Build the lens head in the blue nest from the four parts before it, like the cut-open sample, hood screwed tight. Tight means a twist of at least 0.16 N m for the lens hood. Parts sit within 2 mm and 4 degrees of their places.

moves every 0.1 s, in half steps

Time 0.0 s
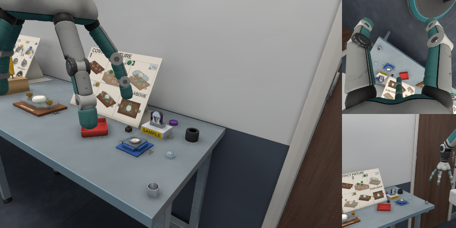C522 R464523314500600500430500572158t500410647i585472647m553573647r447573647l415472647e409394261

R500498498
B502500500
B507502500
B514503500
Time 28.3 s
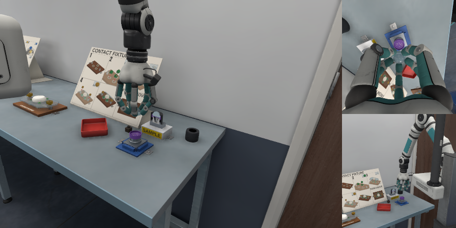C522 R478560397500600499404500527028t500477645i521493645m513518645r487518645l479493645e455407354

R500554498
R500564498
R498556496
R498540496
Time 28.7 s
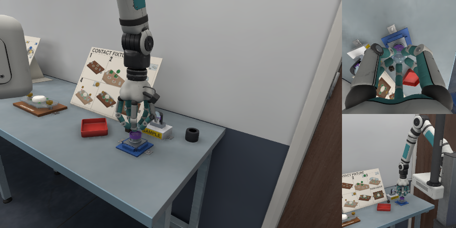C522 R478572397500600499404500527028t500477645i521493645m513518645r487518645l479493645e459416362

R500524498
R500512498
R500508498
R500508498
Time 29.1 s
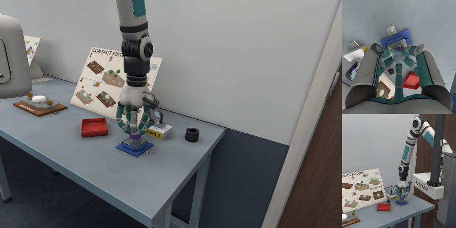C522 R478577397500600499404500527028t500477645i521493645m513518645r487518645l479493645e460419364

hold
hold
Rt500506497i492502497m495493497r505493497l509503496
Rt500502499i497501499m498498499r502498499l503501499
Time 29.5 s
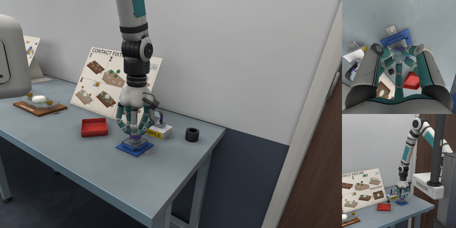C522 R478577397500600499404500527029t500477645i521493644m513518645r487518645l478493645e460419365

R498500496t500499500i501500500m500500499r500500499l499500500
Rm500500499r500500499
R500500498t500499500i501500500m501500500r500500499
Rt500499500m501501500r499501500l499500500
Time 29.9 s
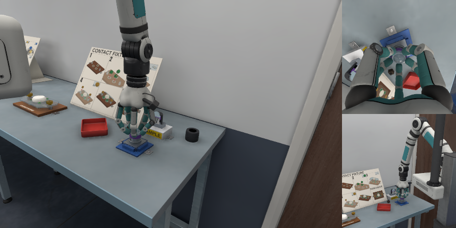C522 R478577397500600499404500527032t500476646i523493645m514519645r486519645l477493645e460419365

Rt500497500i503499500m502502500r498502500l497499500
R498494496t500492500i508497500m505507500r495506501l492497500
R498480496t500489500i511496501m507510501r493509501l489496500
R502464498t500487500i513495501m508512501r492511501l487496501
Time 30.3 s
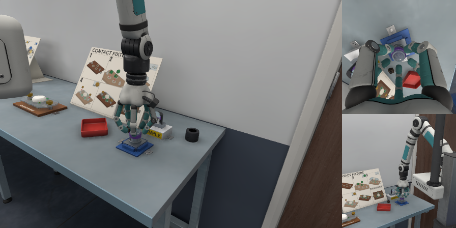C522 R478574397500600499404500527050t500466646i531490645m519526645r481526646l469490645e460418364

R516446504500498500500t500490501i510497501m506509501r494509501
R531438510500494500500l494498501
R558448521500490500500m502502501
R579466531500488500500
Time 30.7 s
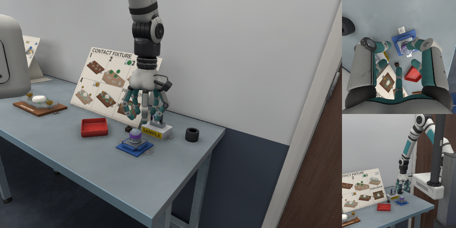C522 R487563401500600500402500521066t500459647i539488646m524533646r476533646l461488646e460412358

R590484537500488500500
R593494535500488500500
R593498535500486500500
R593498535500486500500
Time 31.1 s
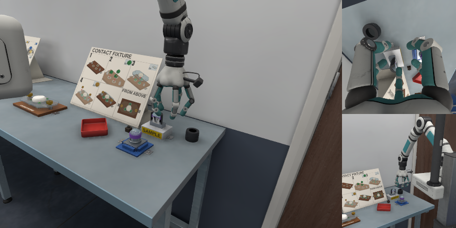C522 R507562409499600499401499511066t500459647i539488646m525533647r476533646l461487646e468418359

R591506535500486498500
R587516532502488498500
R573532527502488498500
R556542521500488498500
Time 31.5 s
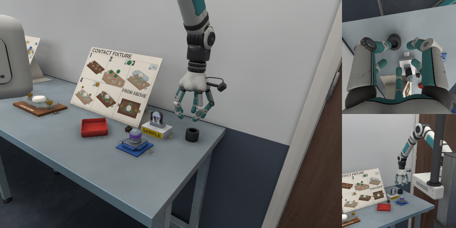C522 R523566416500600499400500503066t500459647i539488646m525533647r476533646l461487646e477430362

R531540510500488500500
R512530503502490500500
R502514498
R500504498
